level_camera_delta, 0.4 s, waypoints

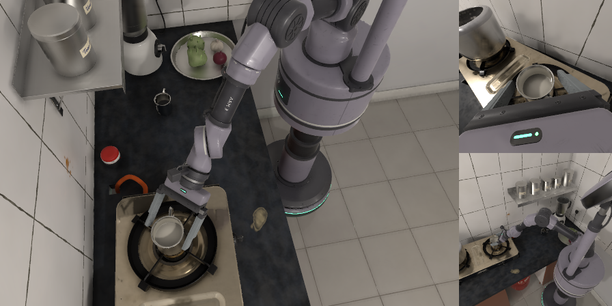R -154 893 280, -41 63 -66, -85 -1 52, 106. Camera 1104, 0 87 50, 100 0 0

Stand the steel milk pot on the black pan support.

R528456545500500500500
